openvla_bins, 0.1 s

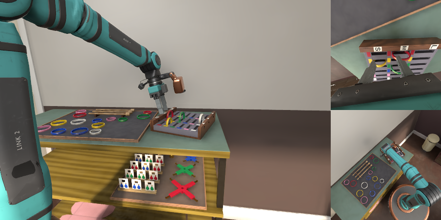R -10 -2 858, 27 94 19, 27 -26 93, 57. Camera 314, -3 -96 -27

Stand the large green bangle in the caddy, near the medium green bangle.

120 127 137 126 123 115 132
